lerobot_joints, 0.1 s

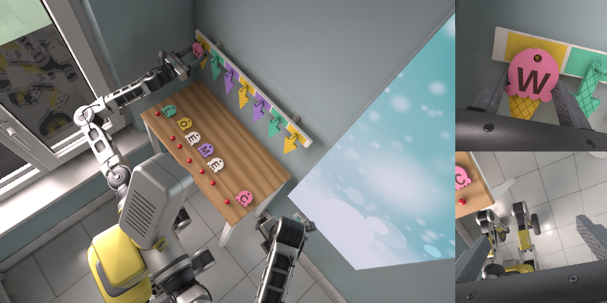R joints -11 141 46 94 145 -105 39, 330 -233 286, 0 0 -100, 0 -100 0, 110. L joints 105 96 -88 105 31 -19 58, 520 520 277, 98 12 12, 13 -99 0, 57. Torso joints 158. Base. Camera 98 -226 1178, 29 32 -90, 84 -54 8
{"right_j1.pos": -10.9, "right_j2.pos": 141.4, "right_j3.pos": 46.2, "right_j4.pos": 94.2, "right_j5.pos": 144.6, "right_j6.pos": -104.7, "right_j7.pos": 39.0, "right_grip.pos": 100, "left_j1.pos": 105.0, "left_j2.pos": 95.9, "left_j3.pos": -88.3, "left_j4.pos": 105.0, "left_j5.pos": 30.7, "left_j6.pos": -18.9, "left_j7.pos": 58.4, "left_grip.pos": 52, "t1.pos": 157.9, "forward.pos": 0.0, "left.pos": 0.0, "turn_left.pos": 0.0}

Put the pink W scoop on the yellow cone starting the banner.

{"right_j1.pos": -10.9, "right_j2.pos": 141.4, "right_j3.pos": 46.2, "right_j4.pos": 94.2, "right_j5.pos": 144.6, "right_j6.pos": -104.7, "right_j7.pos": 39.0, "right_grip.pos": 100, "left_j1.pos": 104.8, "left_j2.pos": 94.8, "left_j3.pos": -88.3, "left_j4.pos": 103.7, "left_j5.pos": 30.4, "left_j6.pos": -18.6, "left_j7.pos": 58.7, "left_grip.pos": 43, "t1.pos": 157.9, "forward.pos": 0.1, "left.pos": 0.0, "turn_left.pos": 0.0}
